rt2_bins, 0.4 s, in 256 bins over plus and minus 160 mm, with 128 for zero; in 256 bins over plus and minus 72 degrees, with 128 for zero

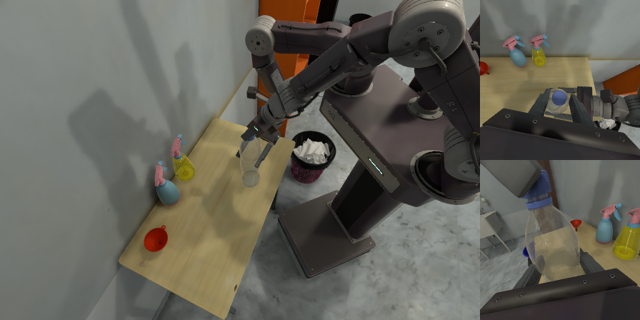R 411 -189 193, 76 50 -41, 55 -84 0, 73. L 395 -197 334, 25 -45 -86, -88 -48 0, 45. Camera 591 297 943, -17 -54 -82, -93 36 -5

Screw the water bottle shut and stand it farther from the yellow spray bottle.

0 128 128 128 128 128 128 93 128 128 126 149 139 130 150
